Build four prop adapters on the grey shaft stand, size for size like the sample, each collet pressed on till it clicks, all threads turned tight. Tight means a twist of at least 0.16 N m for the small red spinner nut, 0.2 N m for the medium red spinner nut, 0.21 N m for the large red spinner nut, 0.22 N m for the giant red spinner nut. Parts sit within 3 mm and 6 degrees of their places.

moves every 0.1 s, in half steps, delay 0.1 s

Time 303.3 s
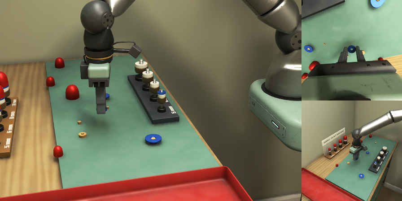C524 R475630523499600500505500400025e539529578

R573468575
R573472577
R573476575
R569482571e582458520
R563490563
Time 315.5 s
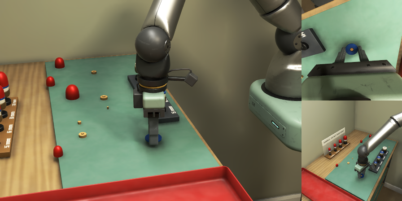C524 R504642501500600500505500400038e540529564

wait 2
R498472508
R498442522
R497432552
R492436582
R490446600e555464563
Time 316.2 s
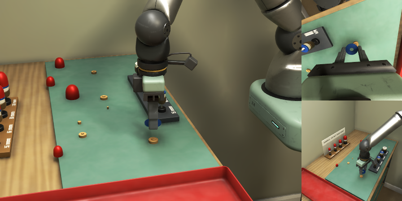C524 R503630509500600500505500400038e550521572

R490456608e553470559
R488466612e555474549
R488472614e553478541
R490476614e549482537
R490480614
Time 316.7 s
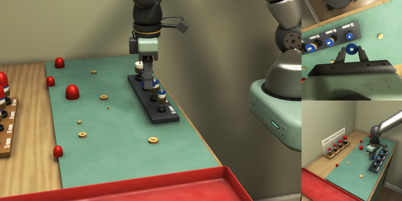C524 R499619540500600500505500400038e565514586

R490486616
R488490618
R488494618
R488500614e513504538
R488510608
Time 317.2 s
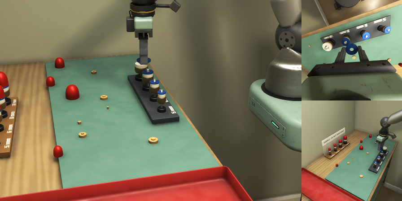C524 R496616573500600500505500400038e572512595

R490518598
R493528566
R497532536
R498522514
hold
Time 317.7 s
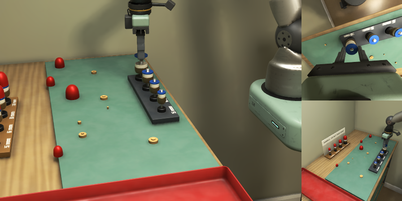C524 R494623592500600500505500400038e570516602

hold
hold
hold
R502502498
R502506498
R500510500
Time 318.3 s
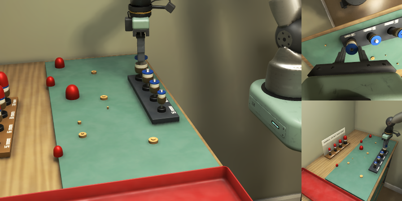C524 R495623592500600500505500400038e570516602

R500510500
R500510500
R500512500
R500512500
R500510500
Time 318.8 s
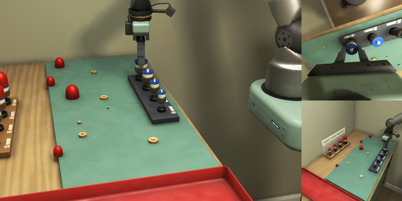C524 R494626592500600500505500400038e568517603

hold
hold
hold
R500500500500500500513
hold
hold
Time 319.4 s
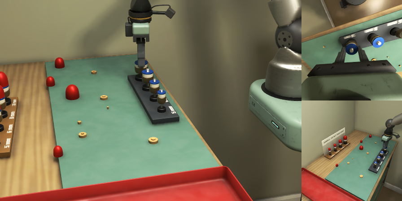C524 R494627592500600500505500400051e568517603

hold
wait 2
R496472490500498500500
R490448474500496500484e514490486
R475456438500490500500e492498486
R458478405500484500500e460512485
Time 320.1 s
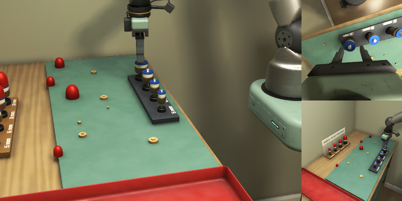C524 R493620588500600500507500400035e569516600

R450494387500482500500
R452502385500482500500
R450508385500482500500
R450510387500482500500
R452512387498482500500
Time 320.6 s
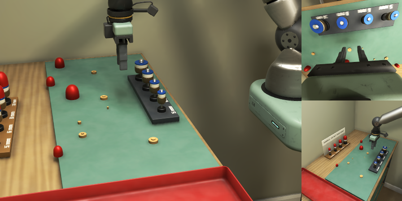C524 R479619556500600501524500403035e550523593

R452514387498480502500e427546459
R452516389500480502500e429552451
R452518387500482500500e431556441
R452520387500482500500e435560431
R452520387500482502500e443564425
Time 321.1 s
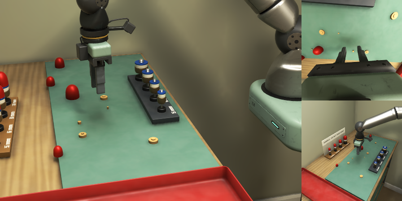C524 R466624524501600500542500409035e530539577

R452522387500482502500
R452524389500482502500
R454528395498482502500
R458530405498484502500
R469530431500488500500
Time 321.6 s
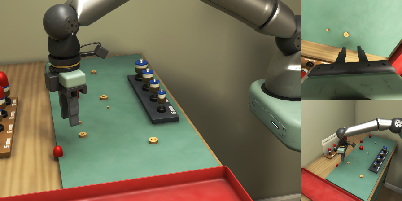C524 R453630494500600500557500418035e519561551

R481528456
R490516482500498502500
R496506496
hold
hold
